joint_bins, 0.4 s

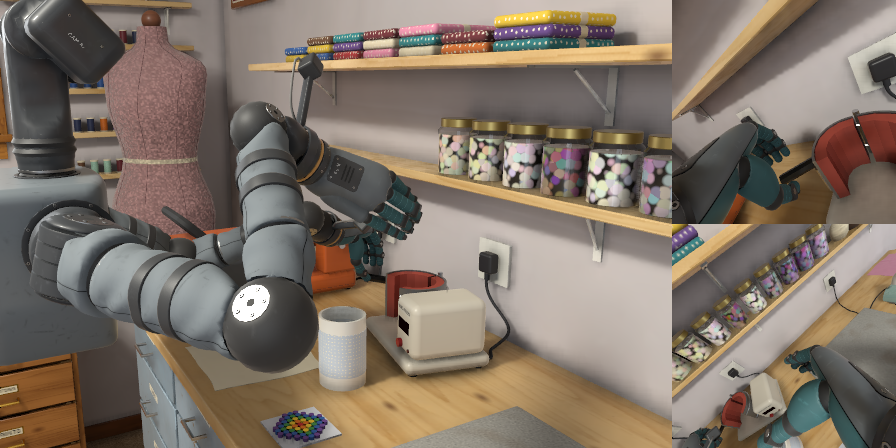R joints 76 66 -34 135 -114 91 -46, 444 -177 347, 58 67 -47, 65 -72 -23, 96, tips 15 -12 123, 21 106 124, 4 106 125, -13 107 122, -28 104 102. L joints 54 17 -41 78 -5 -77 64, 658 169 124, 42 8 -91, -79 -46 -40, 36, tips 15 -21 125, 21 -72 125, 4 -71 125, -12 -72 122, -27 -74 109. Torso joints 755. Camera -17 -911 508, 47 85 -22, 88 -48 0

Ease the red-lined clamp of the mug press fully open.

128 128 128 128 128 128 128 255 128 128 128 128 128 128 128 128 128 128 128 128 128 128 128 126 124 127 110 123 144 133 62 128 124 128 128 132 128 128 133 128 128 133 128 128 133 128 128
